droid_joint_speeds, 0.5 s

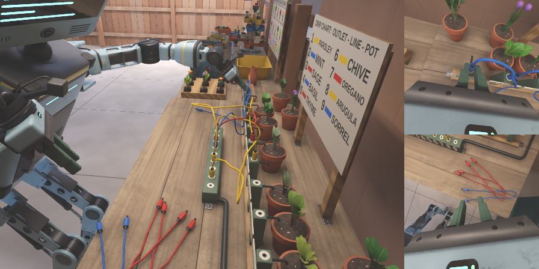R joints 126 84 -57 128 108 -92 14, 401 -344 1066, 39 25 -89, 55 -83 1, 27. L joints 126 49 -97 56 87 -43 10, 772 476 937, 72 0 -69, 0 -100 0, 13. Torso joints 340. Base. Camera 691 -724 1370, -9 86 -50, 99 11 2

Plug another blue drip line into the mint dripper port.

[0.00, -0.01, 0.00, -0.01, -0.01, 0.00, 0.00, 0.75, -0.06, -0.03, 0.01, -0.05, 0.01, 0.05, -0.03, 1.00, 0.000, 0.000, 0.000, 0.000]
